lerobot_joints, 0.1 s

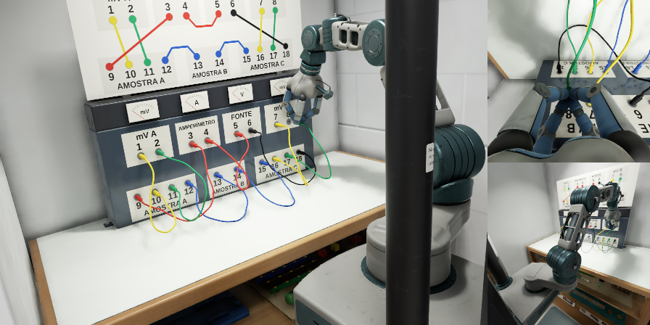R joints 75 -62 25 67 -11 62 -46, 640 -245 203, 43 -1 -90, 65 70 31, 2, tips 0 -13 157, 13 0 157, 0 9 155, -9 0 155. Torso joints 582. Base. Camera -341 549 441, 83 -49 -28, -53 -84 -10
{"j1.pos": 75.0, "j2.pos": -62.3, "j3.pos": 25.4, "j4.pos": 67.2, "j5.pos": -10.5, "j6.pos": 61.7, "j7.pos": -46.5, "grip.pos": 1, "thumb_x.pos": 0.0, "thumb_y.pos": -12.6, "thumb_z.pos": 156.9, "index_x.pos": 12.5, "index_y.pos": 0.0, "index_z.pos": 157.0, "middle_x.pos": 0.0, "middle_y.pos": 8.6, "middle_z.pos": 155.2, "ring_x.pos": -8.5, "ring_y.pos": 0.0, "ring_z.pos": 155.5, "t1.pos": 582.5, "forward.pos": 0.0, "left.pos": 0.0, "turn_left.pos": 0.0}

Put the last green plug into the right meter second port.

{"j1.pos": 72.7, "j2.pos": -59.6, "j3.pos": 27.2, "j4.pos": 64.4, "j5.pos": -11.2, "j6.pos": 62.6, "j7.pos": -46.1, "grip.pos": 0, "thumb_x.pos": 0.0, "thumb_y.pos": 11.4, "thumb_z.pos": 141.8, "index_x.pos": -21.9, "index_y.pos": 0.0, "index_z.pos": 131.5, "middle_x.pos": 0.0, "middle_y.pos": -21.2, "middle_z.pos": 132.7, "ring_x.pos": 21.8, "ring_y.pos": 0.0, "ring_z.pos": 132.0, "t1.pos": 582.4, "forward.pos": -0.1, "left.pos": 0.0, "turn_left.pos": 0.0}
